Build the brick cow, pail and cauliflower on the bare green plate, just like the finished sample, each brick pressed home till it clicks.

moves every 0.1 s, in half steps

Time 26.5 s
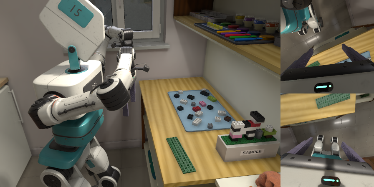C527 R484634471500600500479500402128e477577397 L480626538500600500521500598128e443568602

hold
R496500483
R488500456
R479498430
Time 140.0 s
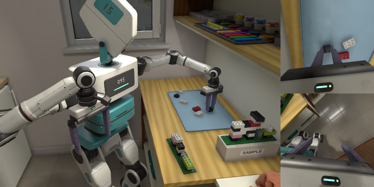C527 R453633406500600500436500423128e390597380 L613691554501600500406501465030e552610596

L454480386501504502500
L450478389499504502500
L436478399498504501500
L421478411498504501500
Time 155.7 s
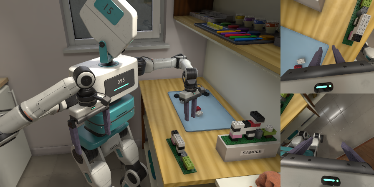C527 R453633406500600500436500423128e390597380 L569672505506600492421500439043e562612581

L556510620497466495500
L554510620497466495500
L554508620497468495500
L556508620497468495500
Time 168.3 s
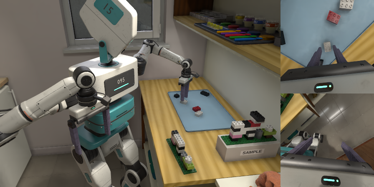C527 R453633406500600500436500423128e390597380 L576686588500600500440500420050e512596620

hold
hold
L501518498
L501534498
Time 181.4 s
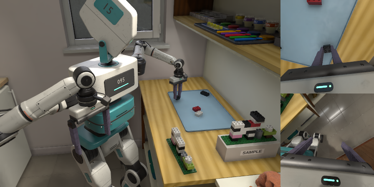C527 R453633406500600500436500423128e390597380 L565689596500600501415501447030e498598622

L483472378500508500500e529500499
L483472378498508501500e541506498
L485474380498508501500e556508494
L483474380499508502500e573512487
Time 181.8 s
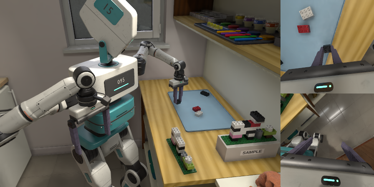C527 R453633406500600500436500423128e390597380 L561683569501600501412501453030e507599621

L483472378499508502500e586516482
L484472378498508501500e602520465
L484474378498510501500
L483474378498510501500
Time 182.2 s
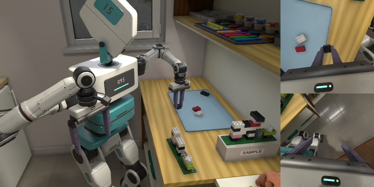C527 R453633406500600500436500423128e390597380 L557676541500600501409501459030e530603614

L483472380498508501500
L483472380500508500500
L484474378500508500500
L483474378498508501500e592506379
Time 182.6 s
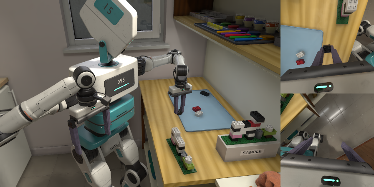C527 R453633406500600500436500423128e390597380 L553670514500600501406501465030e556608592

L483472378498508501500
L483472378498508501500
L483474378498510501500
L483472378498510501500
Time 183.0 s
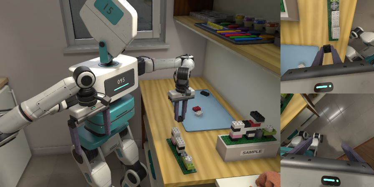C527 R453633406500600500436500423128e390597380 L550664488500600501404500471030e570607562

L483472378498508501500
L484478384498508499500
L486504407498508499500
L489532435498508501500
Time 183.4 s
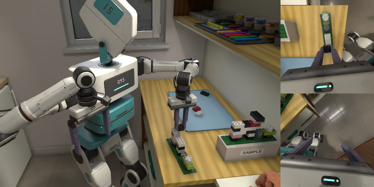C527 R453633406500600500436500423128e390597380 L546662465500600501403500477030e571606536

L494548470498506501500e495516474
L498550499
L500530506
hold
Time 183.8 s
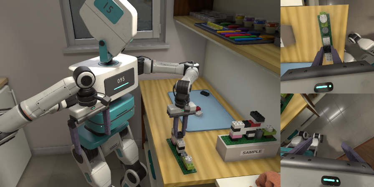C527 R453633406500600500436500423128e390596380 L546670463500600500402500479030e570609534

L500500500
hold
hold
L499504502
L497508505
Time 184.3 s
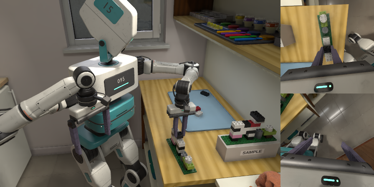C527 R453633406500600500436500423128e390596380 L545671463500600500402500479030e570610534

hold
L500502500
L500502500
hold
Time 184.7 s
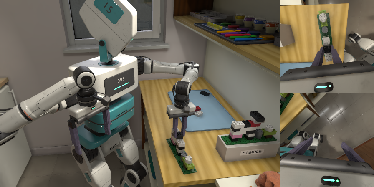C527 R453633406500600500436500423128e390596380 L545672464500600500402500479030e571610534

hold
hold
L500504500
L500510500
L502520499
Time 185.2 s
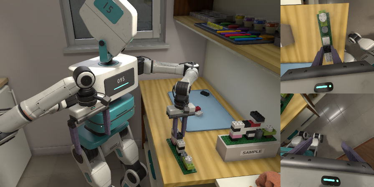C527 R453633406500600500436500423128e390596380 L545672464500600500402500479030e570610534

L502532499502500499500
L502528499
hold
hold
hold
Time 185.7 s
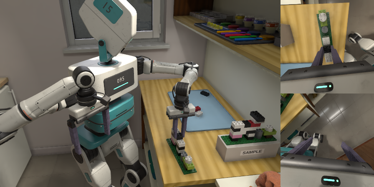C527 R453633407500600500436500423128e390596380 L545673464500600500402500479030e570611534

L502516501
L502506501500500500520
L500502500
hold
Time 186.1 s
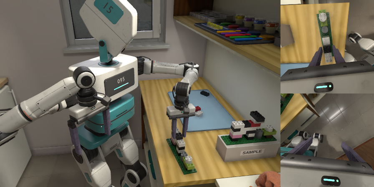C527 R453633406500600500436500423128e390596380 L545673464500600500402500479050e570611534

L500500500
hold
hold
hold
L500466500500502500500
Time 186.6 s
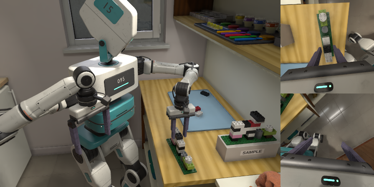C527 R453633406500600500436500423128e390596380 L545672464500600501402500479050e570611534

L503434505500506500500
L518438537500518500500
L535464571500532500500
L550494596500540500500
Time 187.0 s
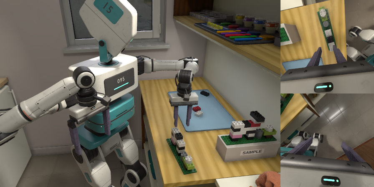C527 R453633406500600500436500423128e390596380 L551661474501600500400501497050e571606543

L556518609502544499500
L557528613502544501500
L554530612501544502500
L556528611500546500500
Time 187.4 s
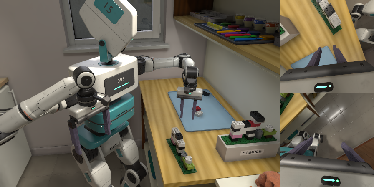C527 R453633406500600500436500423128e390596380 L563667500500600499405500530050e567608571

L557528613502546499500
L557528613502546499500
L557528613502546499500
L557528613502546499500
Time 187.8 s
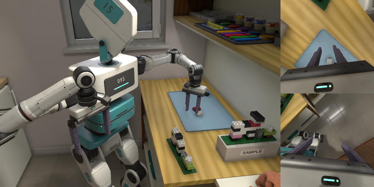C527 R453633406500600500436500423128e390596380 L576673525500600500421500562050e554607594

L559528613502546499500
L559528613499546498500e445492552
L556528611499546498500e452496544
L552526604502542499500e463496532
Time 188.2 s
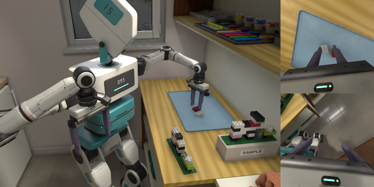C527 R453633406500600500436500423128e390597380 L589680550500600499447500585050e541605607

L547524593502536499500e475496521
L534530568502524499500
L519532541502512499500
L508520516501506498500
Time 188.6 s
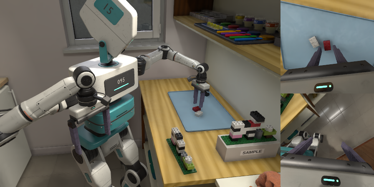C527 R453633406500600500436500423128e390597380 L595686563500600500460500592050e538604609

L503506503
hold
hold
L499518498
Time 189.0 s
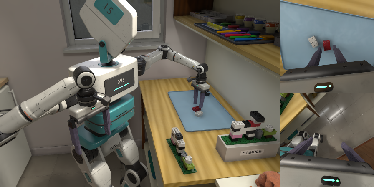C527 R453633406500600500436500423128e390597380 L595687563501600500461500592050e538604609

L499534498
L502530499
L502518499
L500510500
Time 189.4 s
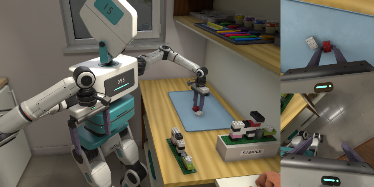C527 R453633406500600500436500423128e390597380 L595692563500600500461500592050e539605608

hold
hold
L498500501500500500470
hold
L500500500
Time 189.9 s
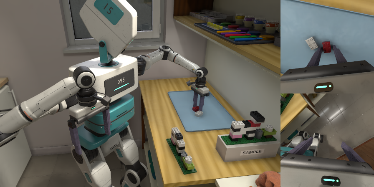C527 R453633406500600500436500423128e390597380 L595693563501600500461500592049e539605609

hold
hold
hold
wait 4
L499468496500498500500
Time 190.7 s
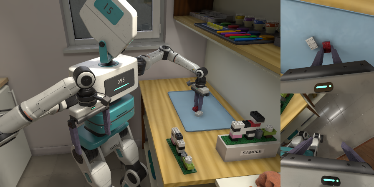C527 R453633406500600500436500423128e390597380 L595692563500600501461500592030e539605608

L494436485500494500500
L476438448501484502500
L460456409501474502500
L455468390500466500500
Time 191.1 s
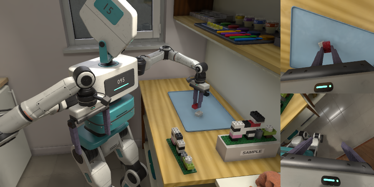C527 R453633406500600500436500423128e390597380 L589680549501600501447500585030e541605607

L451472385498460501500
L449474385498460501500
L451474385498460501500
L451474385499458502500e564508427
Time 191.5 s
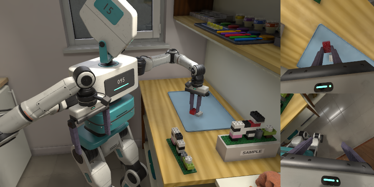C527 R453633406500600500436500423128e390597380 L578674523501600500424500565030e552608596

L449476385499458502500e563500415
L452474387500460500500e558500406
L450474387500460500500
L449474385498458501500
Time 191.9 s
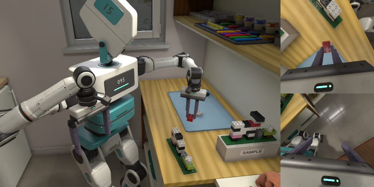C527 R453633406500600500436500423128e390597380 L567668497500600501408500538030e566608575

L452476387498458501500
L452474387498460501500
L449474385498460501500
L449474385500460500500
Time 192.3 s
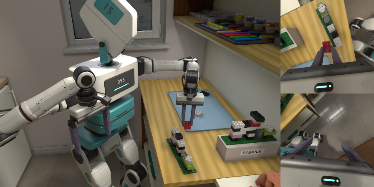C527 R453633406500600500436500423128e390597380 L556662472500600501400500508030e571607547

L453480390499460498500
L458506412498462499500
L469532438498468499500
L482548472498480501500e493516475
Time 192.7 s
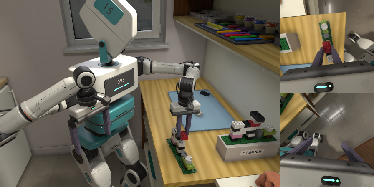C527 R453633406500600500436500423128e390597380 L547665455500600502402501482030e569607526

L493548498498490501500
L500530506
hold
hold
hold
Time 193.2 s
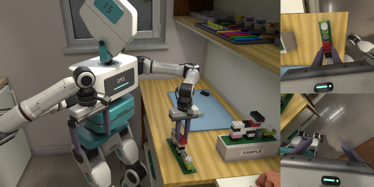C527 R453633406500600500436500423128e390596380 L547670455500600501402500479030e569609527

L501504502
L499508504
L499508504
hold
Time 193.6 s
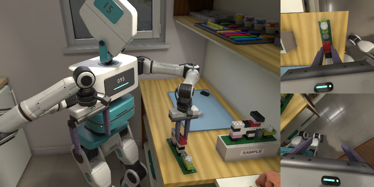C527 R453633406500600500436500423128e390596380 L547671456500600501402500479030e569610527

L500500500
hold
L500500500
L498506501
L498512501
L500522500
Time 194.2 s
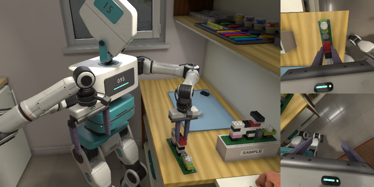C527 R453633406500600500436500423128e390596380 L547672456500600501402500479030e569610527

L500530500502500501500
L502528499
hold
hold
L500516500
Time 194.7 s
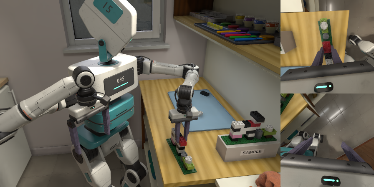C527 R453633407500600500436500423128e390596380 L547673456500600501402500479030e569611527

L500504500500500500520
L500502500
L502500499
L500500500
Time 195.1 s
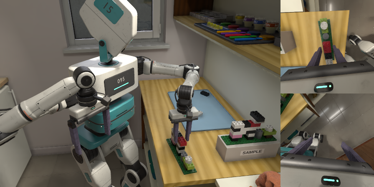C527 R453633406500600500436500423128e390596380 L547673456500600501402500479050e569611527

hold
hold
hold
L500464500500502500500
L504432507500506500500
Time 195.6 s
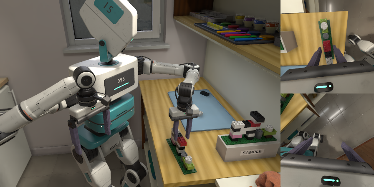C527 R453633406500600500436500423128e390596380 L547667456500600501402500480050e569609527

L520440538500516500500
L539468577500526500500
L551500600500536500500
L556524611500540500500
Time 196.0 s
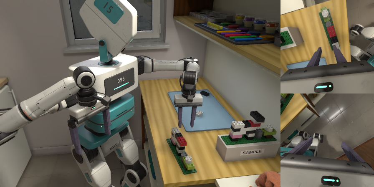C527 R453633406500600500436500423128e390596380 L556663474500600500400500503050e571606543

L557532615501540502500
L557532615502540501500
L557532615502542499500
L557534615500542500500
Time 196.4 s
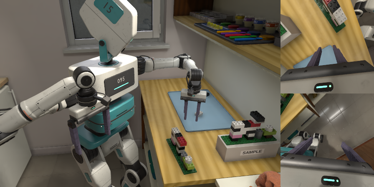C527 R453633406500600500436500423128e390596380 L569670499500600500406500534050e567609571

L557532615500542500500
L557532615502542499500
L557532615502540499500
L557532615500540500500
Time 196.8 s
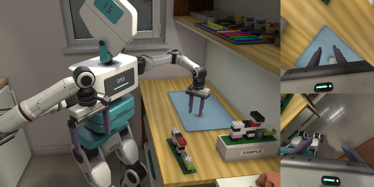C527 R453633406500600500436500423128e390596380 L582677525500600500421500561050e555608593

L556530609500538500500
L548530597501534498500
L534532568501522498500
L521534540502512499500
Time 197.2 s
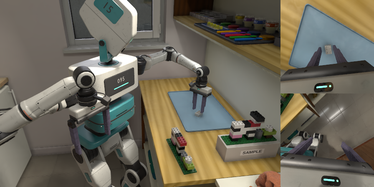C527 R453633406500600500436500423128e390596380 L591685544500600500435500576050e546605603

L509522518
L503506505
L500500500
hold
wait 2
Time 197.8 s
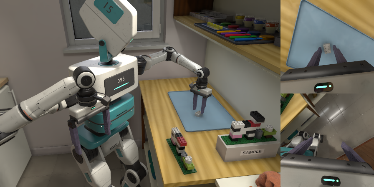C527 R453633406500600500436500423128e390596380 L592686545500600500436500577050e546605603

L500518500
L502532499500498500500
L502530499
L501518498500500500470
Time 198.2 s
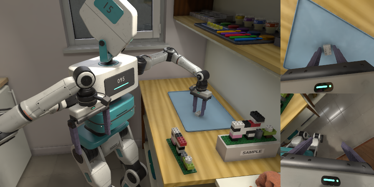C527 R453633406500600500436500423128e390596380 L592692545500600500436500576050e547606602

L500510500
L500504500
hold
L500500500
